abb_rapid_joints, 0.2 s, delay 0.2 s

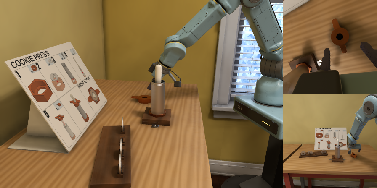R joints -22 37 -29 105 -4 19 29, 643 -38 944, 42 -28 -86, -54 -84 0, 72. Torso joints 502. Base. Camera 918 922 1256, -23 -92 -33, -97 24 0
MoveAbsJ [-22.3,37.3,-29.2,104.7,-3.9,18.7,29.4], vmax, fine, tool0;
g_MoveTo 71.7;
Set_torso [502.4];
Set_base [0.0,0.0,0.0];

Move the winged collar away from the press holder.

MoveAbsJ [-22.6,39.2,-29.8,105.1,-3.0,15.1,31.0], vmax, fine, tool0;
Set_base [0.1,0.1,0.0];
